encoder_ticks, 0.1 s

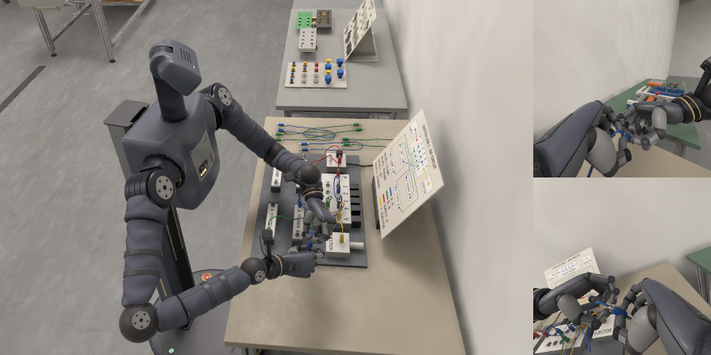R joints 26 62 -51 122 38 -17 93, 482 -104 202, 8 90 -44, 100 -7 2, 2, tips 17 34 106, 19 57 108, 7 45 63, -10 43 56, -22 42 51. L joints 32 18 -43 109 52 -50 30, 483 -99 215, -12 -69 -71, -82 47 -32, 2, tips 17 -35 106, 18 -59 107, 7 -43 74, -9 -40 66, -22 -39 60. Torso joints 748. Base. Camera 649 -961 1250, -24 71 -66, 96 29 -4
2346,2749,1467,3436,2476,1852,3110,2,17,34,106,19,57,108,7,45,63,-10,43,56,-22,42,51,2410,2254,1554,3285,2637,1479,2389,2,17,-35,106,18,-59,107,7,-43,74,-9,-40,66,-22,-39,60,748,0,0,2048

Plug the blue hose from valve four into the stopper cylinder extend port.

2346,2749,1467,3437,2476,1851,3110,0,18,41,103,20,48,102,7,45,63,-11,42,56,-21,42,51,2410,2255,1554,3285,2638,1480,2389,1,17,-35,106,18,-57,106,7,-43,74,-9,-40,66,-22,-39,60,748,0,0,2048
